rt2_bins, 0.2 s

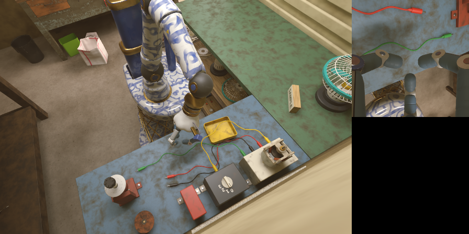R 451 -59 113, 16 -44 -89, -65 -72 23, 26, tips 0 -21 133, 18 10 133, -19 10 133. Base. Camera 713 -155 775, -47 18 -86, 45 89 -7

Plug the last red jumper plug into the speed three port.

0 150 114 111 119 123 114 208 128 128 128 128 128 128 128 128 128 128 128 128
